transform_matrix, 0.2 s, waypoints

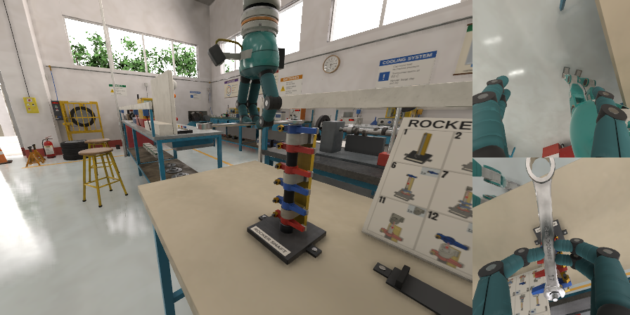R 535 -1 250, 4 0 -100, 92 39 3, 12, tips 0 -18 129, 12 11 130, -12 12 130. L 270 381 344, 0 1 -100, 16 -99 -1, 126, tips 0 75 145, 12 -74 147, -12 -74 147. Base. Head 5 15. Camera 200 8 282, 96 8 -26, 9 -100 0
right matrix: -0.392 0.919 0.035 0.535 0.920 0.392 0.002 -0.001 -0.012 0.034 -0.999 0.250; gripper: 0.012; thumb: 0.000 -0.018 0.129; index: 0.012 0.011 0.130; middle: -0.012 0.012 0.130
left matrix: 0.987 0.160 0.000 0.270 0.160 -0.987 0.012 0.381 0.002 -0.012 -1.000 0.344; gripper: 0.126; thumb: 0.000 0.075 0.145; index: 0.012 -0.074 0.147; middle: -0.012 -0.074 0.147
base: 0.000 0.000 0.000
head: 0.086 0.260

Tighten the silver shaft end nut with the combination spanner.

right matrix: -0.348 0.937 0.038 0.542 0.937 0.348 0.002 0.001 -0.012 0.037 -0.999 0.250; gripper: 0.000; thumb: 0.000 -0.008 0.125; index: 0.012 0.005 0.126; middle: -0.012 0.006 0.127
left matrix: 0.987 0.160 -0.001 0.271 0.160 -0.987 0.011 0.381 0.001 -0.011 -1.000 0.344
